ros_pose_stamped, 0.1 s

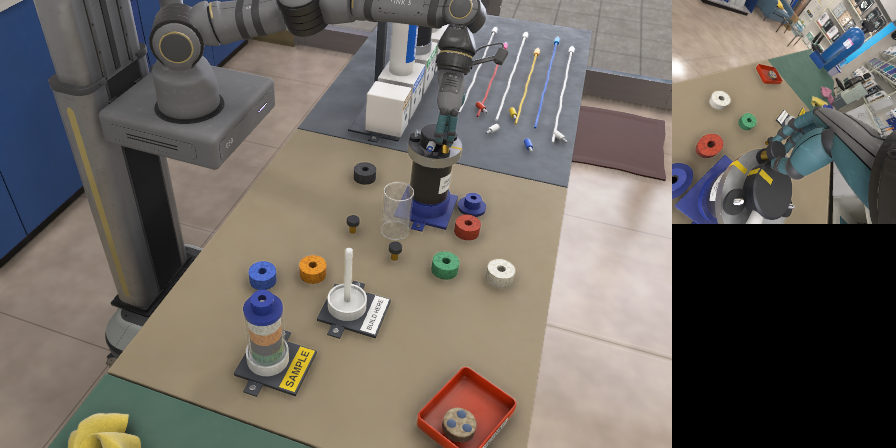R 627 -23 200, 0 -1 -100, 5 -100 1, 14, tips 7 25 103, 21 52 106, 3 51 105. Base. Camera 783 -994 830, -27 70 -66, 93 37 1
pose: {position: {x: 0.6273, y: -0.0230, z: 0.2002}, orientation: {x: 1.000, y: 0.025, z: 0.000, w: 0.003}}
gripper: {position: 0.0137}
thumb: {thumb_x: 0.0074, thumb_y: 0.0253, thumb_z: 0.1033}
index: {index_x: 0.0206, index_y: 0.0521, index_z: 0.1058}
middle: {middle_x: 0.0026, middle_y: 0.0510, middle_z: 0.1045}
base: {forward: 0.0000, left: 0.0000, turn_left: 0.000}

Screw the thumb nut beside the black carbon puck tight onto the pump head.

pose: {position: {x: 0.6271, y: -0.0215, z: 0.2007}, orientation: {x: 1.000, y: 0.024, z: -0.001, w: 0.001}}
gripper: {position: 0.0119}
thumb: {thumb_x: 0.0068, thumb_y: 0.0247, thumb_z: 0.1033}
middle: {middle_x: 0.0026, middle_y: 0.0520, middle_z: 0.1045}
base: {forward: 0.0000, left: 0.0001, turn_left: 0.000}
